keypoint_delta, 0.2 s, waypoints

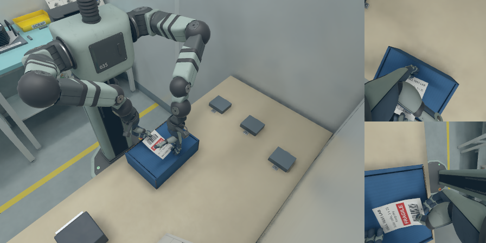R -126 792 590, 76 65 -4, -60 73 32, 10, tips 12 29 104, 16 52 104, 4 52 105, -10 49 102. L -56 771 498, -65 58 -50, -47 -82 -34, 81, tips 13 31 89, 18 -111 89, 7 -110 90, -10 -111 88. Base. Camera 1710, 1 76 65, 100 -2 0

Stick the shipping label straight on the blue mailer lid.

R481491478510489508493509510t501493501i501510501m500506501r499508500 L489506513498496500496498500t500500500i501498499m499493497r500500500 B500500500
